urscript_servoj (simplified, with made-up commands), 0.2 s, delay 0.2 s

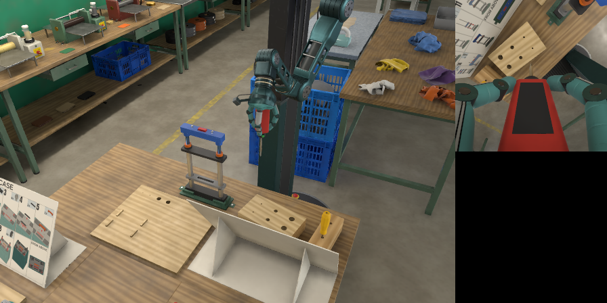R joints 98 32 109 19 -103 162, 51 -465 443, 1 0 -100, -35 94 -1, 41, tips 0 -29 152, 26 15 152, -24 14 152. Torso joints 832. Base. Camera 648 -1447 1166, -49 64 -59, 80 60 -2
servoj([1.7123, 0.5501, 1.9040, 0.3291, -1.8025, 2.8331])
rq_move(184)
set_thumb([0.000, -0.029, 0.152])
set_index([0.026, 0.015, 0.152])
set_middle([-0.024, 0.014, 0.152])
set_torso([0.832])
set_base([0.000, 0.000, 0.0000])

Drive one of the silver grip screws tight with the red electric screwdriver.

servoj([1.8896, 0.7141, 1.8005, 0.3056, -1.8578, 2.8721])
rq_move(209)
set_thumb([0.000, 0.008, 0.130])
set_index([-0.017, -0.013, 0.119])
set_middle([0.017, -0.010, 0.119])
